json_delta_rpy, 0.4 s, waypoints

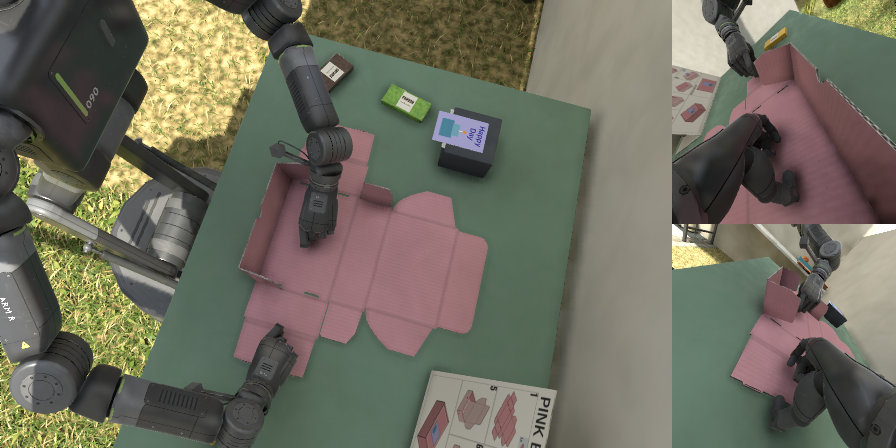R 422 -299 3, 2 20 -98, 7 98 20, 31, tips 15 15 107, 16 77 108, 6 44 74, -10 40 66, -21 39 60. L 413 -13 -1, 0 0 -100, -9 100 0, 29, tips 16 -16 107, 16 -77 107, 6 -44 74, -10 -40 66, -21 -39 60. Base. Camera 544 -383 1153, -7 32 -94, 96 29 3

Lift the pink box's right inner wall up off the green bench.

{"right": {"position": {"x": -1.2, "y": 9.1, "z": 28.0}, "rotation": {"roll": 6.1, "pitch": 0.5, "yaw": 0.0}, "grip": 0.29, "thumb": {"thumb_x": 1.1, "thumb_y": 1.8, "thumb_z": -0.7}, "index": {"index_x": -0.1, "index_y": 0.0, "index_z": -0.1}, "middle": {"middle_x": -0.3, "middle_y": -0.1, "middle_z": 0.1}, "ring": {"ring_x": 0.1, "ring_y": 0.1, "ring_z": 0.1}, "little": {"little_x": 0.4, "little_y": -0.3, "little_z": -0.9}}, "left": {"position": {"x": -1.3, "y": 1.8, "z": -8.6}, "rotation": {"roll": 0.0, "pitch": 0.4, "yaw": -0.2}, "grip": 0.33, "thumb": {"thumb_x": -1.3, "thumb_y": 1.2, "thumb_z": 0.9}, "index": {"index_x": -1.0, "index_y": -4.2, "index_z": 2.0}, "middle": {"middle_x": 0.0, "middle_y": -0.2, "middle_z": -0.5}, "ring": {"ring_x": -0.2, "ring_y": -0.6, "ring_z": -0.1}, "little": {"little_x": 0.4, "little_y": -0.1, "little_z": 0.3}}, "base": {"forward": -0.5, "left": -0.7, "turn_left": 0.0}}
